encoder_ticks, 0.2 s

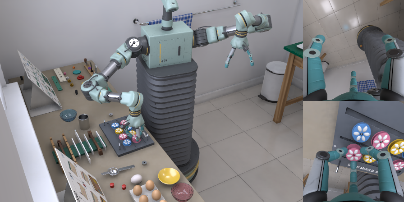R joints 54 56 -57 111 -150 121 6, 443 -319 44, 0 0 -100, -100 1 0, 37, tips 0 -25 146, 23 14 146, -23 13 146. L joints 124 59 -89 118 -111 137 -58, 359 289 354, 0 0 -100, 34 -94 0, 142, tips 0 82 147, 71 -41 147, -71 -41 147. Torso joints 327. Base. Camera 1765 -642 1200, -79 25 -56, 30 95 -1
2657,2684,1403,3309,347,3430,2120,37,0,-25,146,23,14,146,-23,13,146,3461,2714,1037,3389,784,3610,1391,142,0,82,147,71,-41,147,-71,-41,147,327,0,0,2048

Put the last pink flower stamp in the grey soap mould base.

2648,2680,1403,3305,343,3419,2124,22,0,-18,143,14,9,142,-14,8,142,3461,2714,1037,3389,784,3610,1391,142,0,82,147,71,-41,147,-71,-41,147,327,0,0,2048
